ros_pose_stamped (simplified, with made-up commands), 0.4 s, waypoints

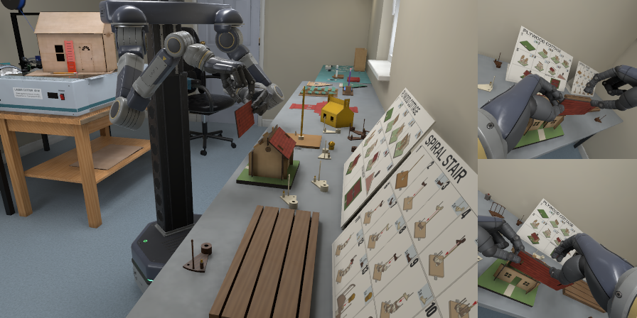R 571 -64 243, 32 25 -92, 71 58 40, 18, tips 15 30 124, 24 63 126, 7 63 125, -9 40 66, -21 39 59. L 528 3 193, 64 -71 -30, -77 -63 -14, 0, tips 15 -39 124, 24 -50 125, 6 -51 125, -10 -42 57, -21 -38 54. Base. Camera 1427 -674 438, -77 54 -35, 57 82 0
right_pose: {position: {x: 0.5709, y: -0.0635, z: 0.2431}, orientation: {x: 0.419, y: 0.884, z: 0.185, w: 0.091}}
right_gripper: {position: 0.0184}
right_thumb: {thumb_x: 0.0148, thumb_y: 0.0297, thumb_z: 0.1240}
right_index: {index_x: 0.0235, index_y: 0.0633, index_z: 0.1256}
right_middle: {middle_x: 0.0068, middle_y: 0.0629, middle_z: 0.1254}
right_ring: {ring_x: -0.0095, ring_y: 0.0404, ring_z: 0.0664}
right_little: {little_x: -0.0213, little_y: 0.0389, little_z: 0.0593}
left_pose: {position: {x: 0.5278, y: 0.0029, z: 0.1935}, orientation: {x: 0.711, y: -0.383, z: 0.556, w: 0.199}}
left_gripper: {position: 0.0000}
left_thumb: {thumb_x: 0.0153, thumb_y: -0.0386, thumb_z: 0.1238}
left_index: {index_x: 0.0239, index_y: -0.0504, index_z: 0.1246}
left_middle: {middle_x: 0.0060, middle_y: -0.0507, middle_z: 0.1251}
left_ring: {ring_x: -0.0099, ring_y: -0.0422, ring_z: 0.0565}
left_little: {little_x: -0.0206, little_y: -0.0381, little_z: 0.0538}
base: {forward: 0.0000, left: 0.0000, turn_left: 0.000}

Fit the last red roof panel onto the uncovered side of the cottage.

right_pose: {position: {x: 0.5703, y: -0.0642, z: 0.2501}, orientation: {x: 0.419, y: 0.884, z: 0.184, w: 0.090}}
right_gripper: {position: 0.0189}
right_index: {index_x: 0.0240, index_y: 0.0628, index_z: 0.1255}
right_middle: {middle_x: 0.0068, middle_y: 0.0630, middle_z: 0.1254}
right_ring: {ring_x: -0.0095, ring_y: 0.0402, ring_z: 0.0659}
right_little: {little_x: -0.0210, little_y: 0.0384, little_z: 0.0586}
left_pose: {position: {x: 0.5277, y: 0.0029, z: 0.1936}, orientation: {x: 0.710, y: -0.383, z: 0.556, w: 0.199}}
left_thumb: {thumb_x: 0.0189, thumb_y: -0.0705, thumb_z: 0.1072}
left_index: {index_x: 0.0191, index_y: -0.0348, index_z: 0.1163}
left_middle: {middle_x: 0.0047, middle_y: -0.0355, middle_z: 0.1153}
left_ring: {ring_x: -0.0105, ring_y: -0.0418, ring_z: 0.0567}
left_little: {little_x: -0.0192, little_y: -0.0380, little_z: 0.0544}
base: {forward: 0.0000, left: -0.0001, turn_left: 0.000}
